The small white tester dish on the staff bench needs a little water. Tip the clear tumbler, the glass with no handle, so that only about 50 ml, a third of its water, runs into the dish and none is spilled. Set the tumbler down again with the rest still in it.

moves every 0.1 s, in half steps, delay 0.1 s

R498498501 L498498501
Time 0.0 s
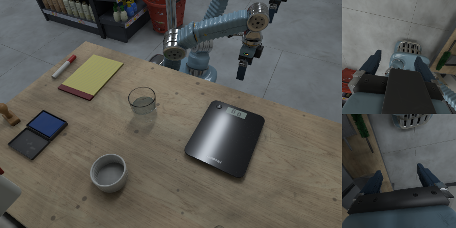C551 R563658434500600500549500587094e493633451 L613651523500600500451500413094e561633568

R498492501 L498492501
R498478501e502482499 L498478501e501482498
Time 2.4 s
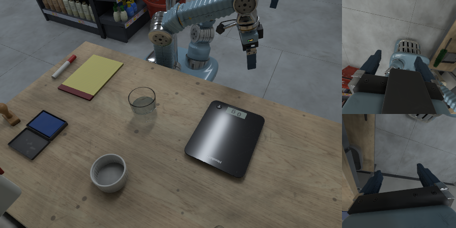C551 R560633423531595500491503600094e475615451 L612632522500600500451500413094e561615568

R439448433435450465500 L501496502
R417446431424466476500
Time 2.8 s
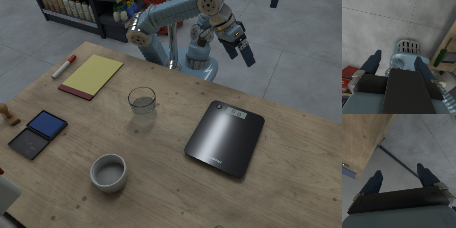C551 R547624409553580473466549580094e452619457 L613632523500600500451500413094e561615567

R370452434416512527500
R366460441423520543500
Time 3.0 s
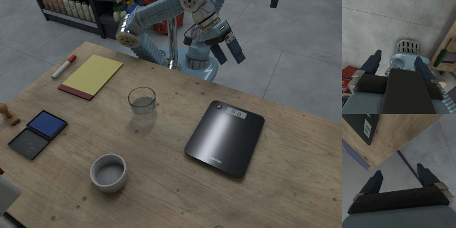C551 R534619402549571450464569563094e444622461 L612632522500600500451500413094e561615567

R365466446433524557500
R368474453444526566500
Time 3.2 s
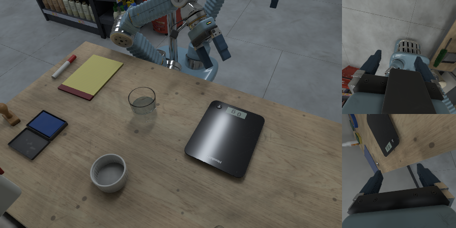C551 R524616397538564434459576550094e441623463 L612632522500600500451500413094e561615567

R369478457453526574500
R377482465463524580500
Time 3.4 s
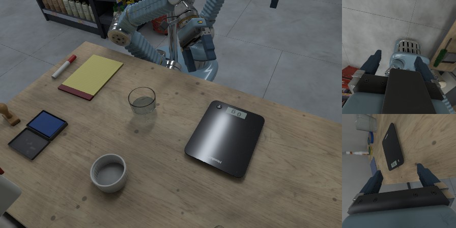C551 R511614392519556419445574539094e439623467 L613632522500600500451500413094e561615567

R382486468473522585500
R392490473481520583500
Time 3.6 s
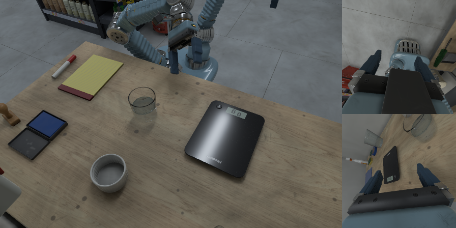C551 R498613388498547412430562535094e437624471 L612632522500600500451500413094e561615567

R406494478487516577500
R423496481494512564500
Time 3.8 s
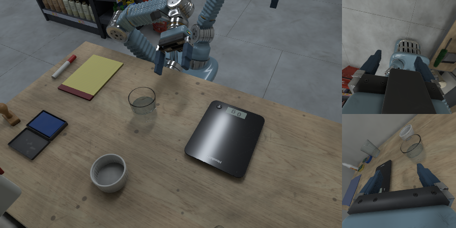C551 R487612385480538410416541536094e437624474 L612632522500600500451500413094e561615567

R439498485499510554500
R455498490501508539500
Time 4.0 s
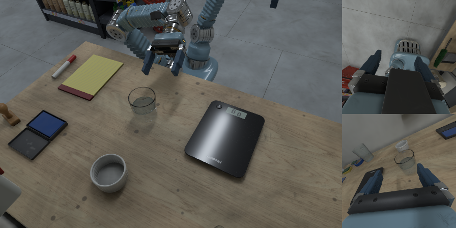C551 R479612383468530410410521539094e436624477 L612632522500600500451500413094e561615567

R467498495500504529500
R480496497501502516500e494502500
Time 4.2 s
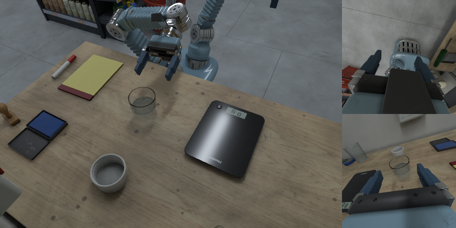C551 R475612382461525411409507542094e436624478 L612632522500600500451500413094e561615567

hold
hold
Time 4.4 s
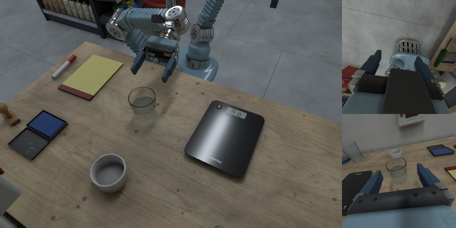C551 R472612382459523412409500542094e436624478 L612632522500600500451500413094e561615568

R499498502
hold
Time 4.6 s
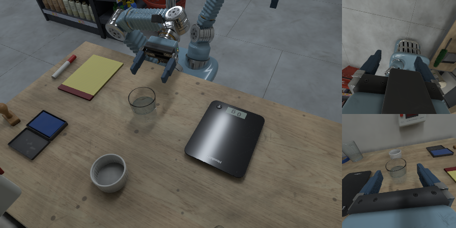C551 R472612382459523412409500542094e436624478 L612632522500600500451500413094e561615568

hold
hold
R497494503
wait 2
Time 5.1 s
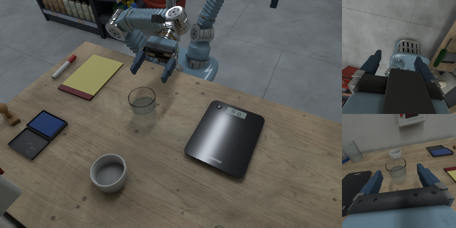C551 R472612382459523412409500542094e436624478 L612632522500600500451500413094e561615568

hold
R501504496
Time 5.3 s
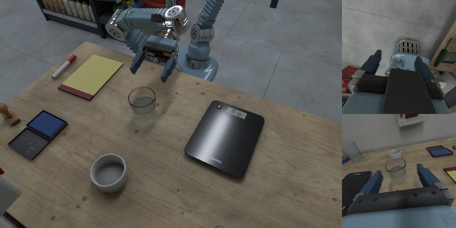C551 R472612382459523412409500542094e436624478 L612632522500600500451500413094e561615568

R504514484
R502528470
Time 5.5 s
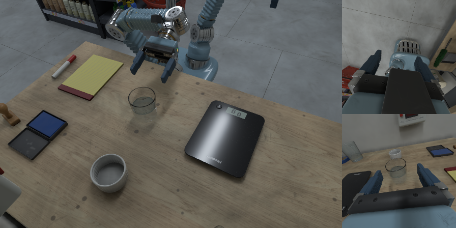C551 R472613380459523412409500542094e436624478 L612632522500600500451500413094e561615568

R496536459
R487540450
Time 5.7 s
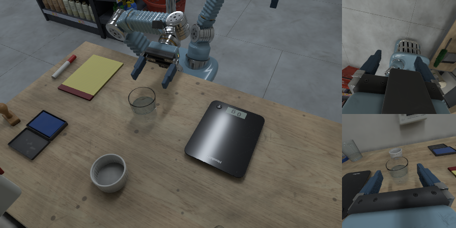C551 R473616377459523412410500543094e436624477 L613632522500600500451500413094e561615568

R481540443498500501500
R479536442
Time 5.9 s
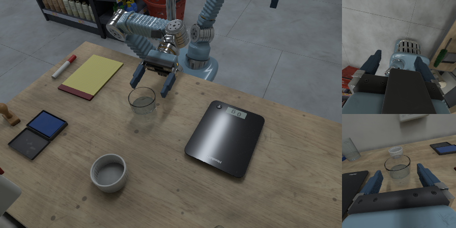C551 R471620372458523412410500543094e437623476 L612632522500600500451500413094e561615568

R475530445
R478518454500500500500
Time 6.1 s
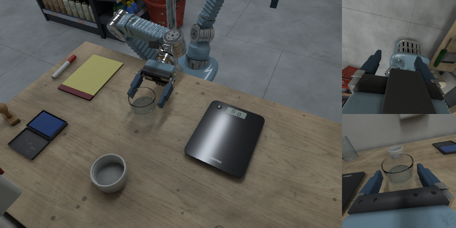C551 R468625364458522412410500543094e439623474 L612632522500600500451500413094e561615568

R482512466
R490504480
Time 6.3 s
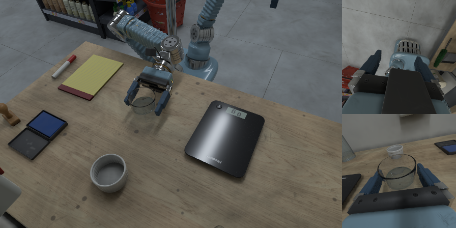C551 R467626361458522412410500543094e439622473 L612632522500600500451500413094e561615568

R493500490
R497496497
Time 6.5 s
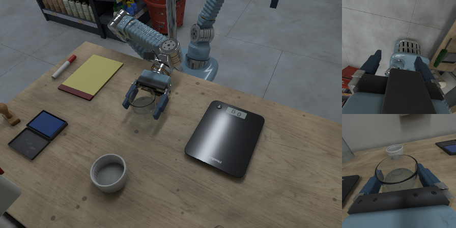C551 R466627359458522412410500543094e440622473 L612632522500600500451500413094e561615568

hold
hold
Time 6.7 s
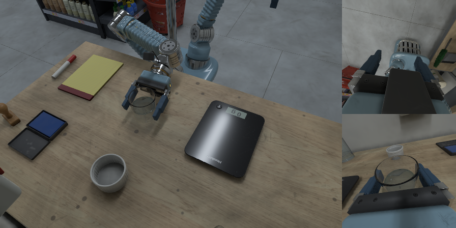C551 R466627359458522412410500543094e440622472 L612632522500600500451500413094e561615568

hold
R499496502500500500460
R499496502500500500460
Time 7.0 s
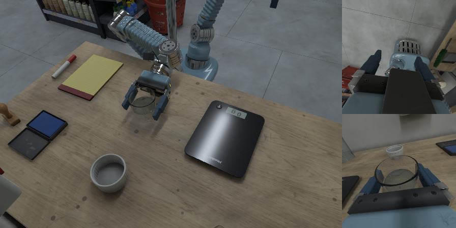C551 R466627359458522412410500543094e440622472 L612632522500600500451500413094e561615568

R499496502500500500460
R499496502500500500490
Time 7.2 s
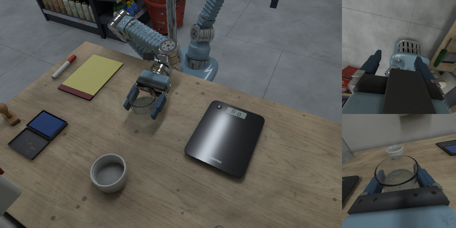C551 R465627359458522412410500543081e440622472 L612632522500600500451500413094e561615568

R499494502500500500490
R498488501500500500490
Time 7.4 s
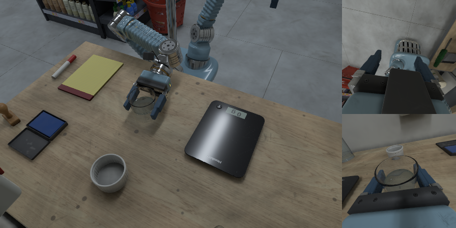C551 R465627359458522412410500543081e440622472 L612632522500600500451500413094e561615568

R496476499
R493464496
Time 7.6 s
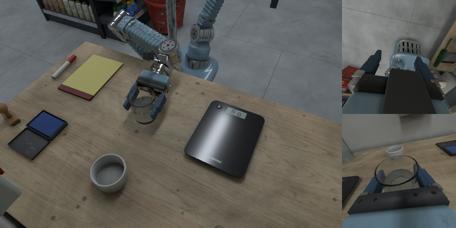C551 R465626358458523412410500543081e440622472 L612632522500600500451500413094e561615568

R484458488501500502500e501502489
R473454479502500508500
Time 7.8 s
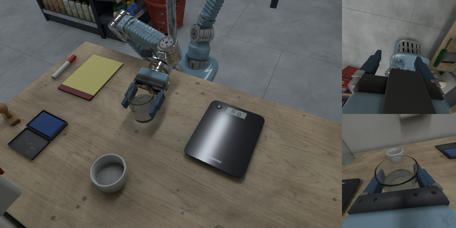C551 R464623358458523412410500543081e440622472 L612632522500600500451500413094e561615568

R459452468505500515500
R446454458507502525500
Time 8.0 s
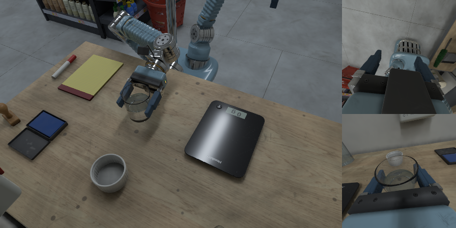C551 R461619355457523412410496543081e441622470 L612632522500600500451500413094e561615567

R437462450511502530500
R434468444512502534500
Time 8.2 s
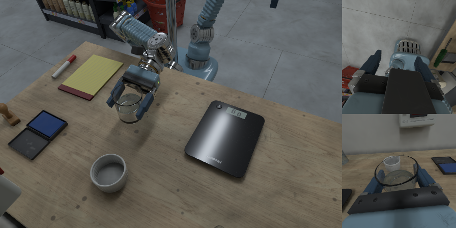C551 R456615350455522414411486543081e443621469 L612632522500600500451500413094e561615567

R431474443515502535500
R429478444515502535500
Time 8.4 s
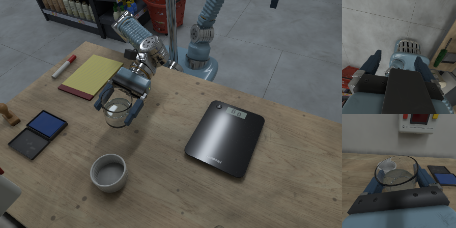C551 R447612342451520415415470543081e447619464 L612632522500600500451500413094e561615567

R431482443512502534500
R431486443511502530500
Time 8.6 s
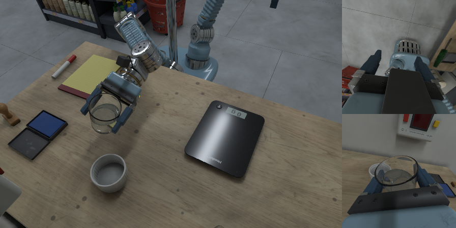C551 R442611338449519416418461542081e449619462 L612632522500600500451500413094e561615567

R441490448509502524500
R450490458505500517500
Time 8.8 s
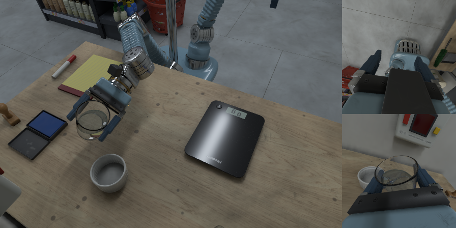C551 R433610330446517418423450540081e455618456 L612632522500600500451500413094e561615568

R465492473503500510500
R475494485
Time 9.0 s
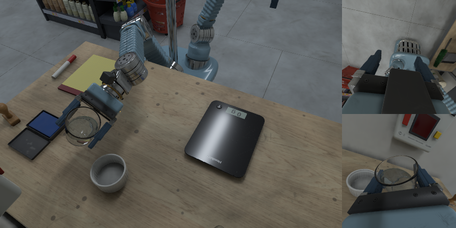C551 R429609327445516418425447539081e458618453 L612632522500600500451500413094e561615568

R488494493501500502500
R494494500
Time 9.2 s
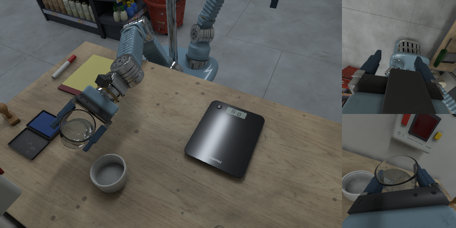C551 R428609326445516418426446539081e460618452 L612632522500600500451500413094e561615568

hold
hold
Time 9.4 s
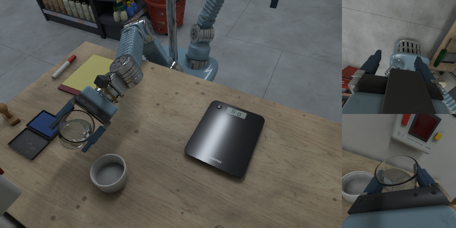C551 R428609326445516418426446539081e460618452 L612632522500600500451500413094e561615568

hold
hold
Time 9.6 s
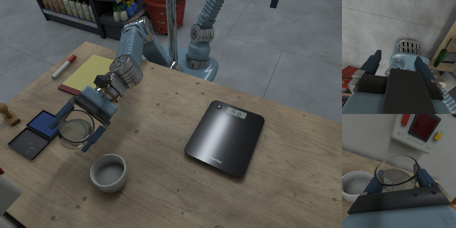C551 R428609326445516418426446539081e460618452 L612632522500600500451500413094e561615568

hold
hold
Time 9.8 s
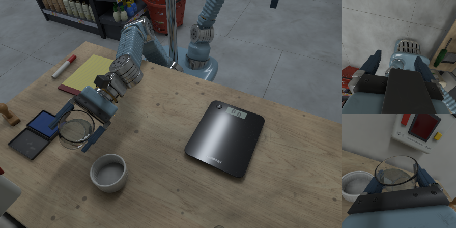C551 R428609326445516418426446539081e460618452 L612632522500600500451500413094e561615568

hold
hold
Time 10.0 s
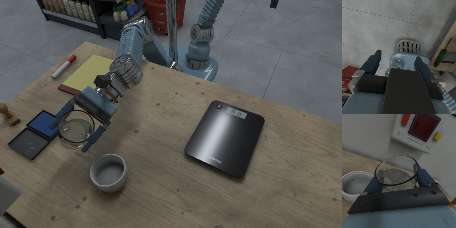C551 R428609326445516418426446539081e460618452 L612632522500600500451500413094e561615568

R501494498501500502500
R504494493502500506500
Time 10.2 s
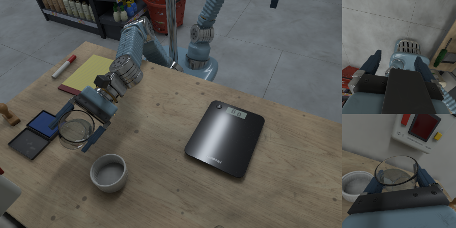C551 R428609325445516418426446539081e460618452 L612632522500600500451500413094e561615568

R508498485502500508500
R511504480503500510500
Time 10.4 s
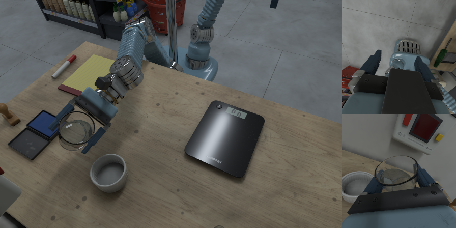C551 R429610324445515418427443539081e462618450 L612632522500600500451500413094e561615568

R514510475506500513500
R513514473506500515500
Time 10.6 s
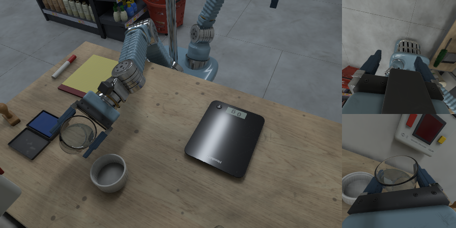C551 R430611321444515418430440538081e465618447 L612632522500600500451500413094e561615568

R513514473507500517500
R512514478508500519500
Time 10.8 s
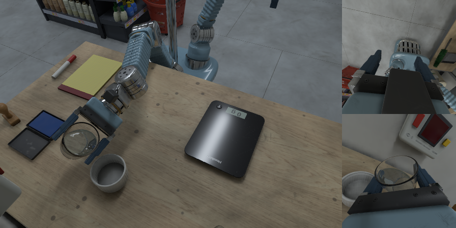C551 R431613318443514419432436536081e467618446 L612632522500600500451500413094e561615568

R508506485509500522500
R505498494511500524500
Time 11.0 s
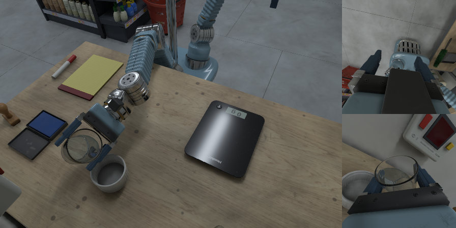C551 R432614316442512419437431534081e471619443 L612632522500600500451500413094e561615568

R502490499511500524500
R502488501509500524500
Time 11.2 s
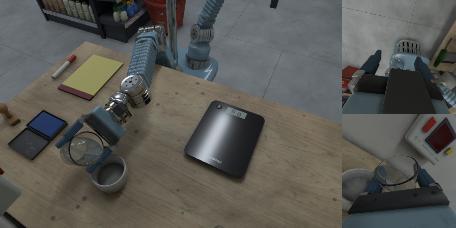C551 R433614315441510420444423531081e473619441 L612632522500600500451500413094e561615568

R501488502508500521500
R501490504506500515500
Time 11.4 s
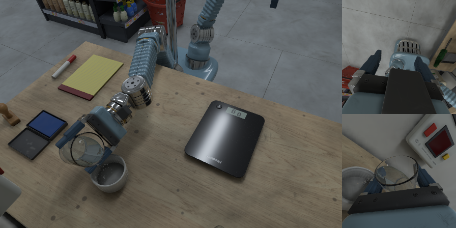C551 R433614315441508420449419529081e473619441 L612632522500600500451500413094e561615568

R499492504505500509500
R501492502502500508500
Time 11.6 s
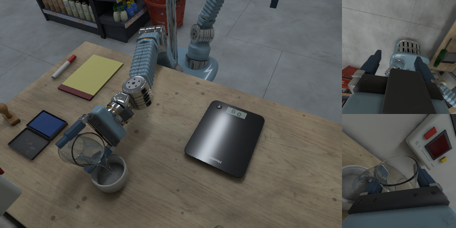C551 R433613315440508420454415527081e473619441 L612632522500600500451500413094e561615568

R501494502502500508500
R501494502502500508500
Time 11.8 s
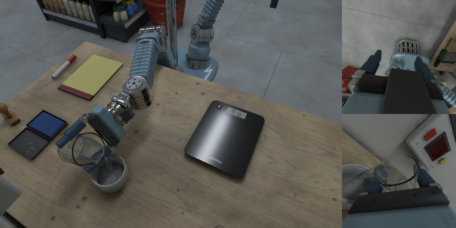C551 R433613315440507420456414526081e473619441 L612632522500600500451500413094e561615568

R499492504502500508500
R499492504502500508500
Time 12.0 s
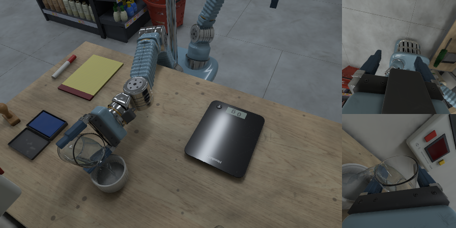C551 R433613315440506420457413525081e473619441 L612632522500600500451500413094e561615568

R501494504504500505500
hold
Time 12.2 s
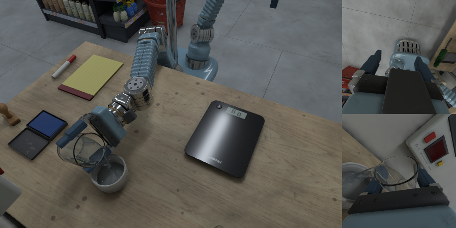C551 R433613315440506420460412524081e473619441 L612632522500600500451500413094e561615568

R499496502495500489500
R495502504488500474500
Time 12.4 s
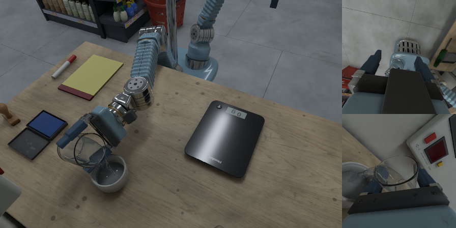C551 R433613315440506420460412524081e473619441 L612632522500600500451500413094e561615568

R495506504484500465500
R495506506483500463500
